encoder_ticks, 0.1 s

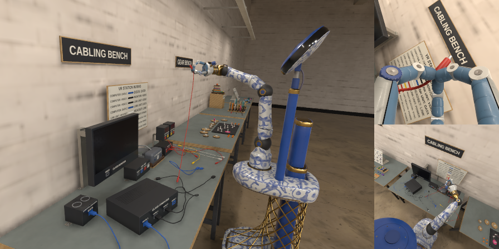R joints 27 -1 7 77 82 61 -14, 566 55 691, 75 66 0, 57 -65 50, 0, tips 0 -9 134, 5 3 131, -7 6 135. Torso joints 529. Base. Camera 106 1548 702, 29 -92 -24, -95 -32 6
2351,2037,2130,2921,2984,2747,1890,0,0,-9,134,5,3,131,-7,6,135,529,0,0,2048

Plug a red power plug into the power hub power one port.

2344,2025,2136,2911,2979,2703,1909,25,0,14,111,-20,-11,102,22,-13,99,529,0,0,2048
